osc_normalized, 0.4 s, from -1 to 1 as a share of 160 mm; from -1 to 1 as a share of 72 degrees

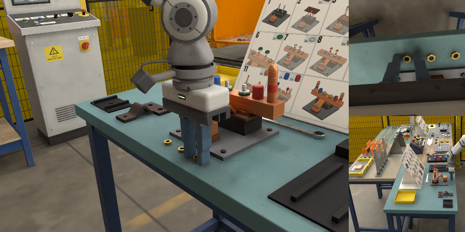R 488 -401 863, 0 0 -100, -18 98 0, 24. Base. Camera 253 -817 1120, 40 84 -36, 89 -45 -6

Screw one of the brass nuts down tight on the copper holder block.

[0.000, 0.000, -0.005, 0.000, 0.000, 0.000, 1.00, 0.000, 0.000, 0.000]
